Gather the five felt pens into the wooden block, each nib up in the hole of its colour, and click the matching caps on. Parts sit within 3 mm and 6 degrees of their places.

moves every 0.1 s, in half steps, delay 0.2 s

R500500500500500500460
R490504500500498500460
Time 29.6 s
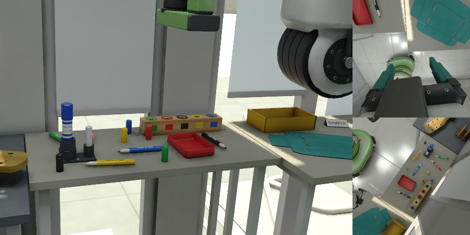C517 R591543498500600500588500548094e643496431

R474512501501496497460
R446526503503486493500
R421538506503474491460
R404546505503464486460
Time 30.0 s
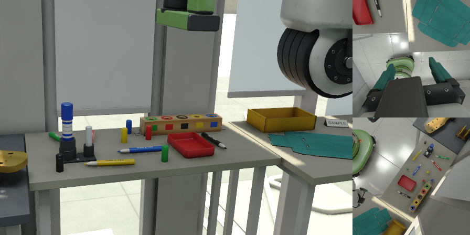C517 R587545498502600500586498550087e642496432

R398546507501462484463e452492596
R398546507501462484500
R398546507501462484500
R397546505501462484500
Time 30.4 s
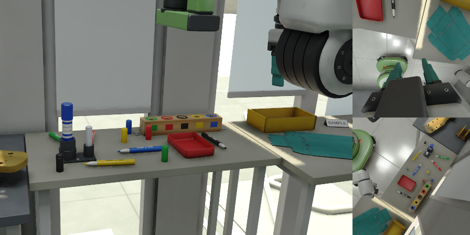C517 R570553500510599503573491568055e635496449

R397546505499464484500
R400546506499464484500
R398546507497464485500
R399544504496464483500e379514581
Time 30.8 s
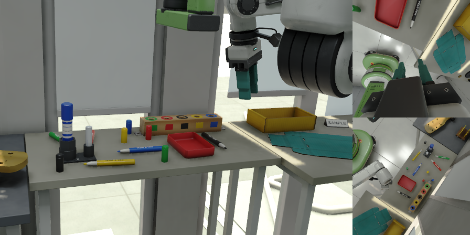C517 R549563501520598507551484585036e619497472

R399544504495464482500e372514571
R398544507495464482500e369520561
R398546507493464483500
R398546507492464481500e364524538
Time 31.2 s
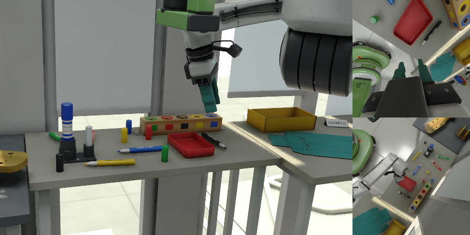C517 R525573503532594511521482596036e594501489

R399546504492466481500e356508524
R400546506492466481500e358512513
R400548506489466481500e364528504
R407552506489468481500
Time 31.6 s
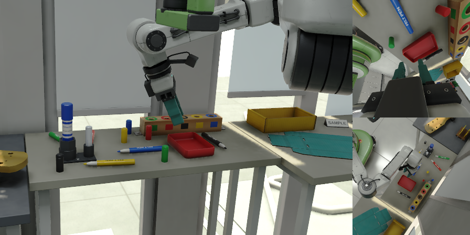C517 R506582504540590514497486599036e565505498

R420550504490472482500
R443544503492478488500
R468534503494484492500
R487522502
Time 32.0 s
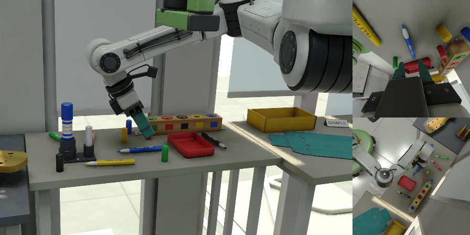C517 R485594506550585517472497596036e539513498

hold
hold
hold
R500500500500498500500
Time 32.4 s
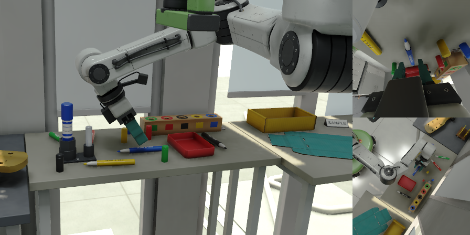C517 R482598506552584518467500594036e532517496

hold
hold
R502498499
hold
hold
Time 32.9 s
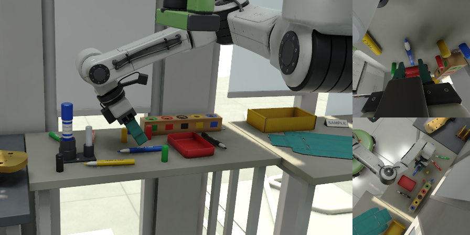C517 R482598506551584519466500594036e532518497

hold
R500512500
R500522500
R502528499
R502526499500500500463
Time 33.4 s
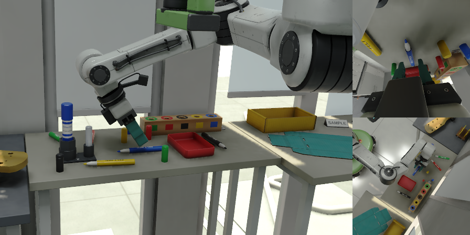C517 R482599506551584519466500594036e533518497

R500520500e496510501
R500512500e496500498
hold
hold
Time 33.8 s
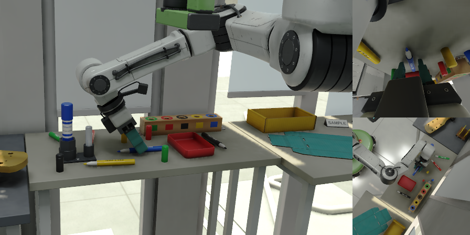C517 R483604506551584518466500594036e532521496

hold
hold
hold
hold
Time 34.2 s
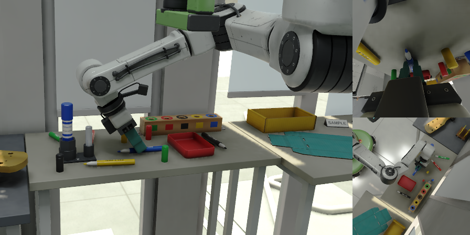C517 R483605506551584518466500594014e531521496

hold
R500484500
R501466502501502504500
R507448510507504517500
R517442517512508528500
R525442526515510533500
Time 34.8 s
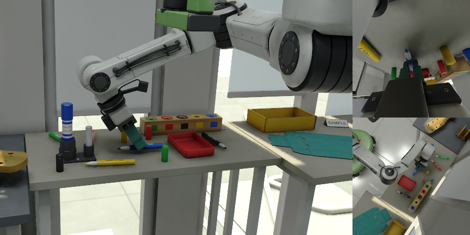C517 R483601506550584519467499594013e533519497

R531450534514510534500e599458507
R537460543512510535500
R543468548512512538500
R544476550510512539500
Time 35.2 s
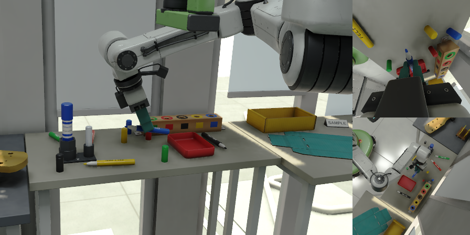C517 R486591510535591524473485595013e550510499

R544480550509512538500
R545482551507512539500e612514479
R545482551507512539500e610520473
R545482551506510540500e605526466
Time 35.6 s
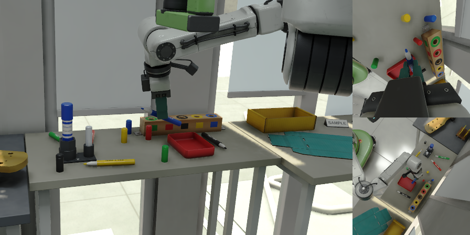C517 R496584521509595530489471595013e575510497

R544484550504510538500
R545482551503512539500
R545482551501512540500
R546482553498510540500
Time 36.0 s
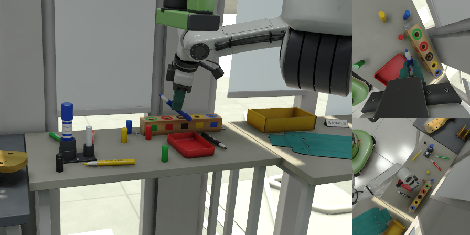C517 R505581531488593534503466594013e597515490

R547482550498510540500
R547482550498508540500e557538456
R545482551496508539500e550540456
R545482551493508539500e539542461
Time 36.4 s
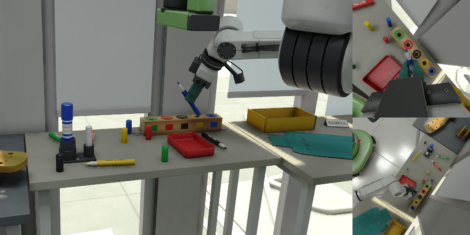C517 R514578542465586536520470593013e613525480

R545482551493508539500e527538469
R545490551493506539500
R544496550493506539500
R537510540492504535500
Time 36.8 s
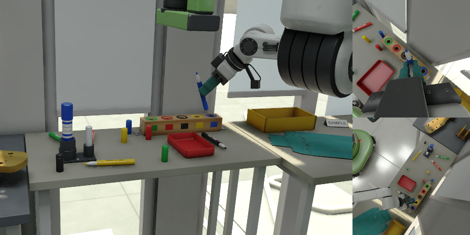C517 R525574553441573536535482592013e621533473

R527520528492504527500
R513520515495502518500
R505516507498500511500
R501508502499500506500
